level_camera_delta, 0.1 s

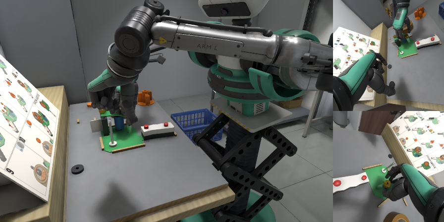R -136 327 693, 0 100 0, -53 0 -85, 35, tips 14 22 124, 24 72 125, 6 72 125, -10 40 65, -22 40 58. L -105 227 436, -1 100 1, 67 1 -74, 37, tips 15 -11 113, 15 -83 114, 7 -44 74, -10 -40 66, -21 -39 60. Base. Camera 440, 0 43 90, 100 1 0

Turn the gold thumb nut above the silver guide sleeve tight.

R498500500499462499500t500500500i500501500m500500500r500500500l500500502 L500501500500500500499t499500500i500500500m500500500r500500500l501500500 B500500500
